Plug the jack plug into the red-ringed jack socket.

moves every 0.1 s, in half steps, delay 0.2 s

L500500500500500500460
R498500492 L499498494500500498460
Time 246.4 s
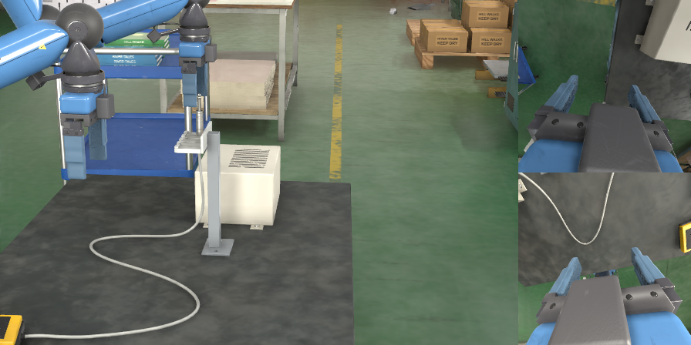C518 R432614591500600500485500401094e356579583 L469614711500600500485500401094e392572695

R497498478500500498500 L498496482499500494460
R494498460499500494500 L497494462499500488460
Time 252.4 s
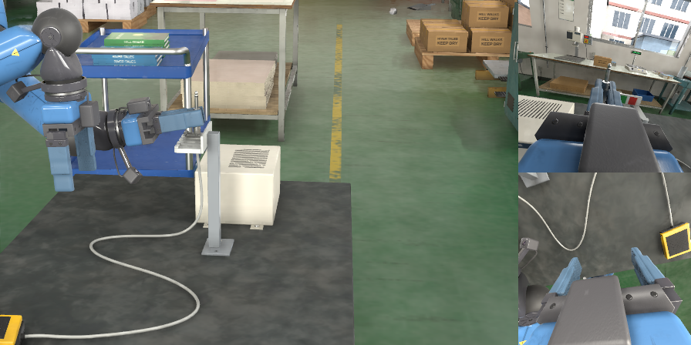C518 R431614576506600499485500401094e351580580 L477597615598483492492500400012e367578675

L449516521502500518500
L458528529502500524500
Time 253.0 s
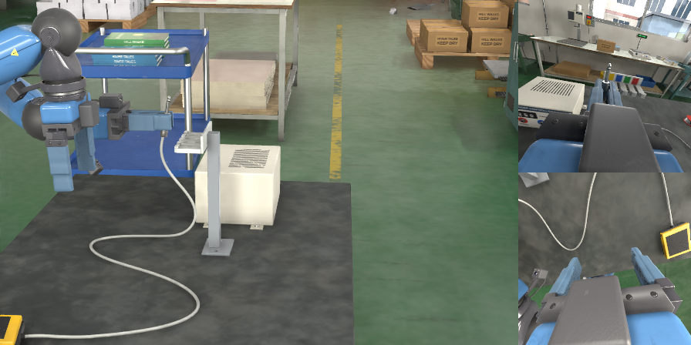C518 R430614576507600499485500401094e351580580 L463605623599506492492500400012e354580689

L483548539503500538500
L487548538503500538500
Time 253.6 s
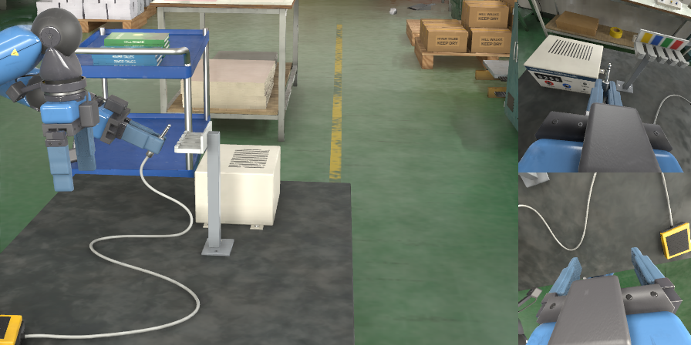C518 R430614576507600499485500401094e351580580 L458620636587548493492500400012e348580694

L493544537503500538500
L490542535503500538500
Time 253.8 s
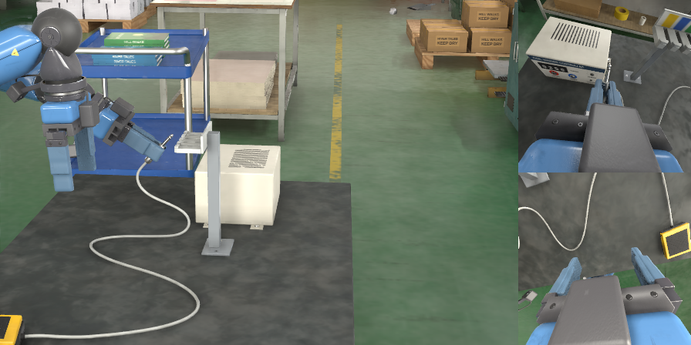C518 R430614576507600499485500401094e351580580 L457626641579560493492500400012e348580693

L488542536503500538500
L490538535504500534500
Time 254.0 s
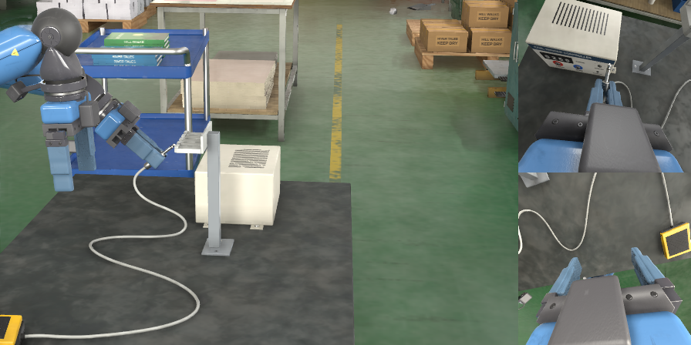C518 R430614576507600499485500401094e351580580 L456630645570571494492500400012e349580691

L493532529503500528500
L493524520501500520500
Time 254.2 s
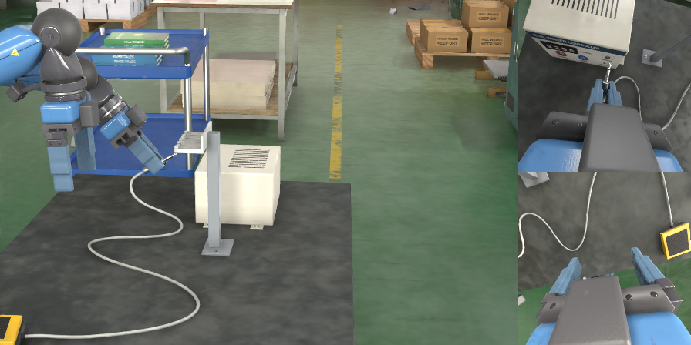C518 R430614576507600499485500401094e351580580 L455635649559581495491500400012e351580690

L497514513501500512500
L498506509502500508500
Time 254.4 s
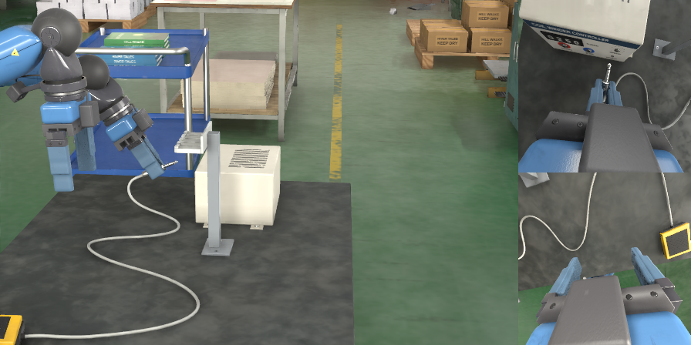C518 R431614576507600499485500401094e351580580 L454639652550587495491499400012e353580689

hold
hold
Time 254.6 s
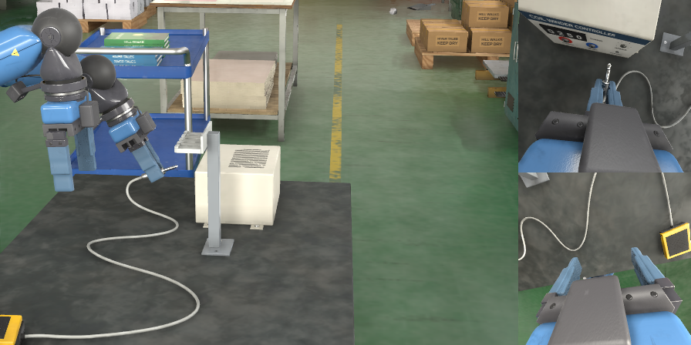C518 R430614576507600499485500401094e351580580 L454640653547588496491500400012e354580688

hold
hold
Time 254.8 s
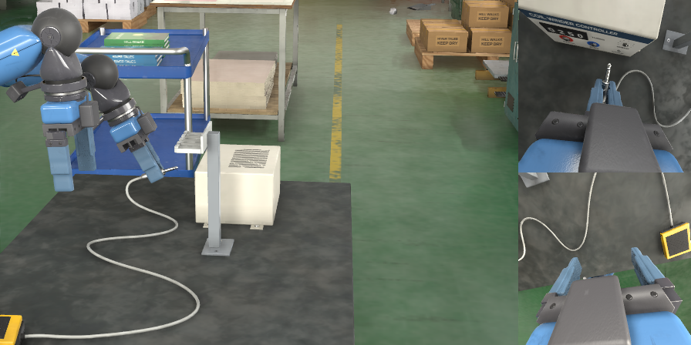C518 R430614576507600499485500401094e351580580 L454640653547588496491500400012e354580688

hold
L503506514501500504500
L509514529501500512500
L517526552501500522500
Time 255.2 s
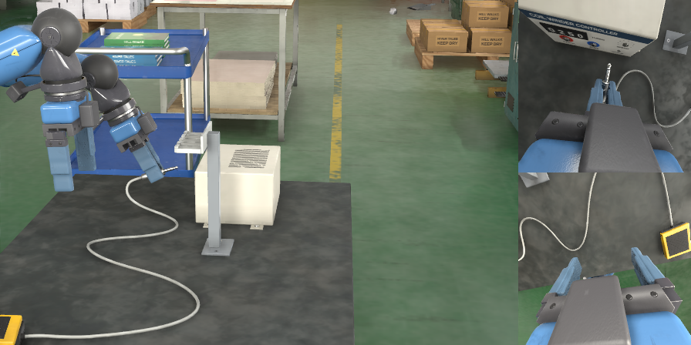C518 R430614576507600499485500401094e351580580 L454640654546588496491500400012e354580688

L523534570503500528500
L525536576503500530500
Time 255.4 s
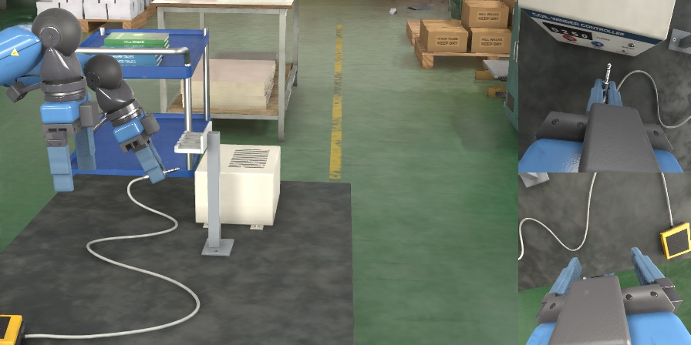C518 R430614576507600499485500401094e351580580 L455642658541591496491500400012e358580687

L525532568503500528500
L525520545503500520500
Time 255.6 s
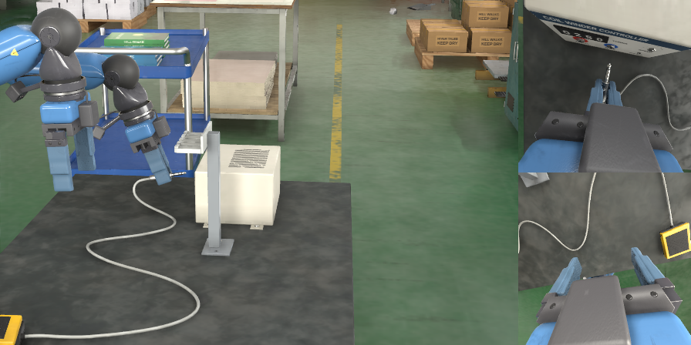C518 R430614576507600499485500401094e351580580 L459647668528596497491499400012e365580686

L524510523503500512500
L522502507
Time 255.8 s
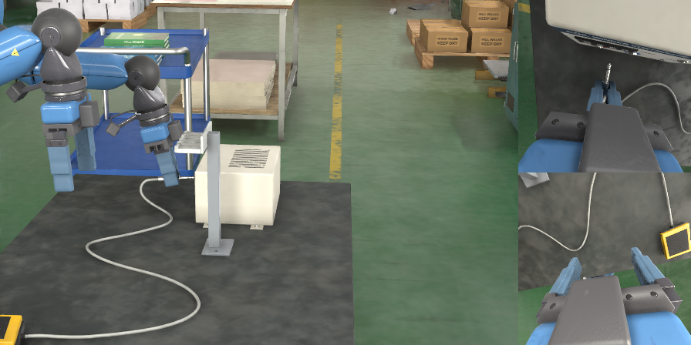C518 R431614576507600499485500401094e351580580 L461650673521598497491499400012e372579685

L521498501
L516498498
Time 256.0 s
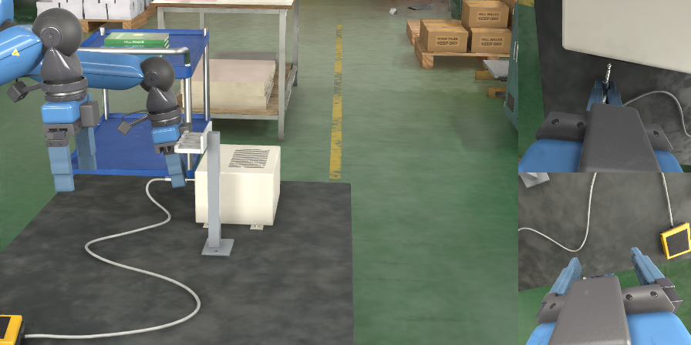C518 R431614576507600499485500401094e351580580 L464651675517598498491500400012e376578685

L512498499
L508498498
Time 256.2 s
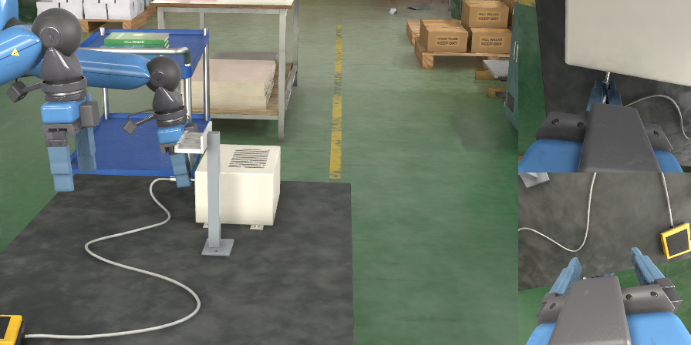C518 R430614576507600499485500401094e351580580 L466651675517599499491500400012e378577685

hold
hold
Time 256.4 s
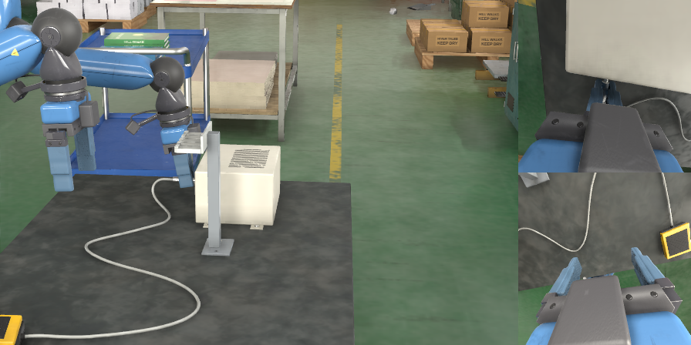C518 R430614576507600499485500401094e351580580 L467651675517599498491500400012e379577685

L508498498
L518498498
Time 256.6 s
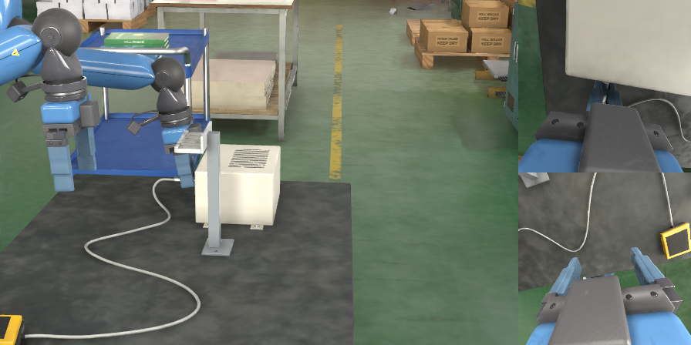C518 R431614576507600499485500401094e351580580 L467651675517598498491500400012e379577685

L528498497
L532498496
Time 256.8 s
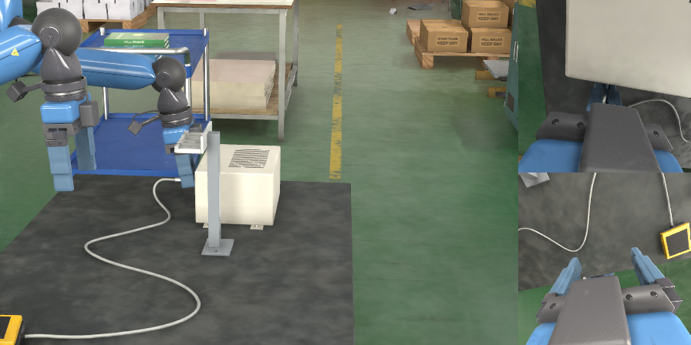C518 R430614576507600499485500401094e351580580 L468651675517599498491500400012e381577685

L534498498
L534498498
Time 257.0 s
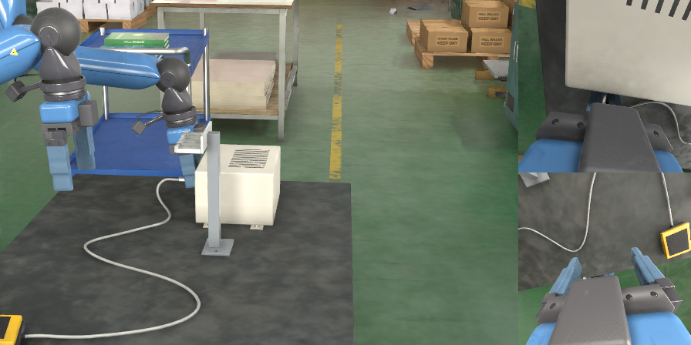C518 R430614576507600499485500401094e350579580 L470650674516599499491500400012e383576684

L526498498
hold
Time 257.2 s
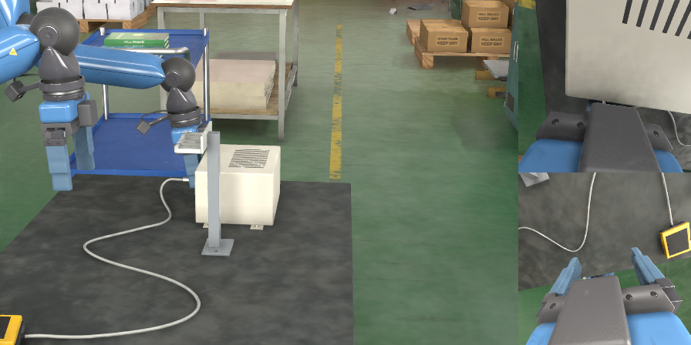C518 R430614576507600499485500401094e350579580 L472651674516599499491500400012e386575684

hold
hold
